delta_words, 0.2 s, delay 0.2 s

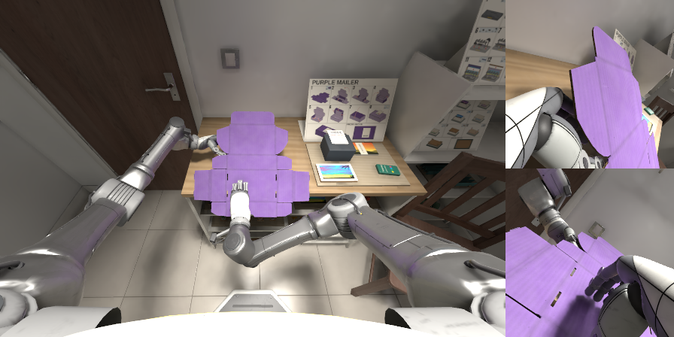R -58 638 388, 0 72 69, 0 -69 72, 64, tips 12 10 134, 25 91 135, 7 91 135, -11 91 131. L -96 568 560, 78 37 -51, -52 -10 -85, 27, tips 15 -29 134, 25 -72 135, 6 -72 135, -11 -73 131. Base. Head 0 50. Camera 1472, 0 77 64, 100 0 0

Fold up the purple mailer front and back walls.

R down 2 away 2 tipnear 12 open 5t500497500i500502500m500503500r500503500 L right 16 down 5 away 1 cw 2 tipleft 1 open 1t500500500i500500500m500500500r500500500 B500500500 E501500
